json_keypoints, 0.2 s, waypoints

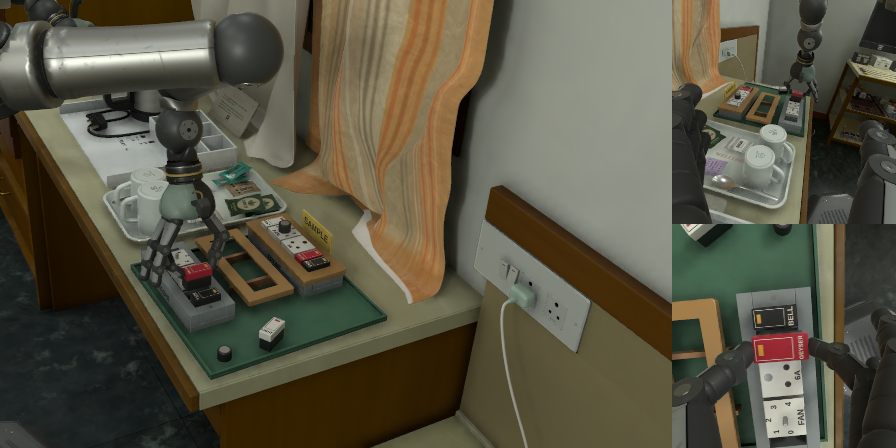R 329 -362 95, -15 -30 -94, -94 34 4, 40, tips 0 -32 144, 23 77 146, 0 25 146, -23 81 144. L 511 107 284, -19 -98 -7, -98 18 10, 126, tips 0 76 145, 23 -74 147, 0 -74 147, -23 -74 147. Camera -506 -1253 927, 69 50 -52, 62 -78 8
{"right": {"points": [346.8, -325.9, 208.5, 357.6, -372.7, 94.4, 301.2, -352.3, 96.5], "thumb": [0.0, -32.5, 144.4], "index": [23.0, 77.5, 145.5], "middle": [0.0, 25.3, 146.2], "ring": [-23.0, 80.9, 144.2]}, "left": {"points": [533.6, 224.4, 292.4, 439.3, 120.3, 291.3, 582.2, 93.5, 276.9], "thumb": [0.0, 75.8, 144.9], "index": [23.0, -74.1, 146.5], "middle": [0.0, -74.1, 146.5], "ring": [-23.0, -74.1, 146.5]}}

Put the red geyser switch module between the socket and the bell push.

{"right": {"points": [350.7, -326.8, 206.9, 354.7, -371.0, 93.1, 312.1, -355.5, 94.6], "thumb": [0.0, 0.7, 132.1], "index": [23.0, 77.2, 145.6], "middle": [0.0, -21.8, 119.2], "ring": [-23.0, 80.5, 144.4]}, "left": {"points": [533.8, 224.4, 292.4, 439.5, 120.2, 291.1, 582.4, 93.5, 276.9]}}
